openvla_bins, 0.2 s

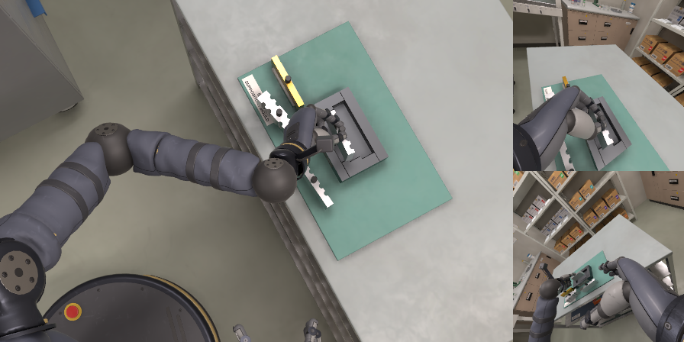R 31 245 1040, -13 -87 48, 97 0 26, 96, tips 15 -12 123, 21 106 124, 4 106 125, -13 107 122, -28 104 102. L 153 -77 1246, 73 4 69, 26 91 -33, 1, tips 15 -35 124, 17 -57 126, 6 -45 63, -10 -42 56, -22 -42 51. Camera 1327, 0 -17 -99

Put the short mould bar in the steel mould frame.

128 128 128 128 128 128 255 128 128 128 128 128 128 128 128 128 128 128 128 128 128 128 127 125 129 128 127 124 1 128 128 128 128 128 128 128 128 128 128 128 128 128 128 128
